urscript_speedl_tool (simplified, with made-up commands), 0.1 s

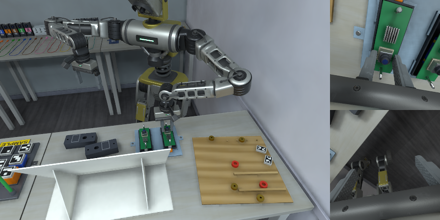R -373 545 878, 0 100 0, -90 0 43, 110. L -7 715 736, 0 100 0, -99 0 -15, 31. Base. Camera 772, -2 63 77, 100 2 0

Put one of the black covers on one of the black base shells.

right: speedl(in_tool([-0.001, -0.004, 0.005, 0.00, 0.00, 0.00]), a=5)
right: rq_move(0)
left: speedl(in_tool([0.005, 0.016, -0.109, -0.01, -0.01, 0.10]), a=5)
left: rq_move(184)
set_base([0.000, 0.000, 0.00])
